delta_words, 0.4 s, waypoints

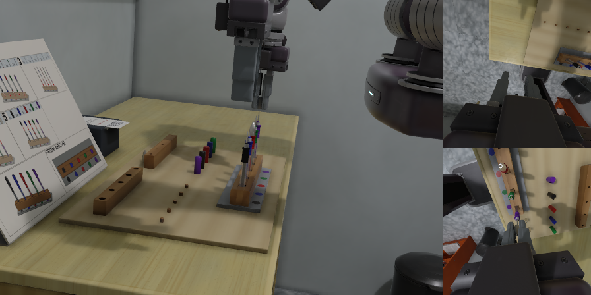R 101 200 1172, 0 100 0, -97 0 23, 10. L 41 113 755, 0 100 0, 17 0 99, 34. Base. Camera 369, 2 25 97, 100 -9 0

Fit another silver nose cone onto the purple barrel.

R down 11 near 1 close 10 L right 0 B500500500
